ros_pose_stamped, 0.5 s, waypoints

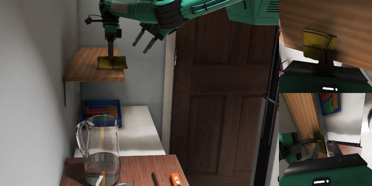R 502 -106 421, 56 0 -83, -83 0 -56, 44. L 626 -91 384, 0 21 -98, 0 -98 -21, 3. Base. Camera 639 1175 618, -10 -95 -30, -99 10 2
right_pose: {position: {x: 0.5017, y: -0.1060, z: 0.4214}, orientation: {x: -0.675, y: 0.677, z: -0.208, w: 0.205}}
right_gripper: {position: 0.0440}
left_pose: {position: {x: 0.6260, y: -0.0911, z: 0.3843}, orientation: {x: -0.995, y: -0.002, z: -0.001, w: 0.105}}
left_gripper: {position: 0.0028}
base: {forward: 0.0000, left: 0.0000, turn_left: 0.000}

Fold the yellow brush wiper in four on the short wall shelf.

right_pose: {position: {x: 0.5018, y: -0.1061, z: 0.4213}, orientation: {x: -0.675, y: 0.677, z: -0.208, w: 0.205}}
right_gripper: {position: 0.0445}
left_pose: {position: {x: 0.6256, y: -0.0975, z: 0.3755}, orientation: {x: -0.995, y: -0.002, z: -0.002, w: 0.104}}
left_gripper: {position: 0.0038}
base: {forward: 0.0000, left: -0.0001, turn_left: 0.000}
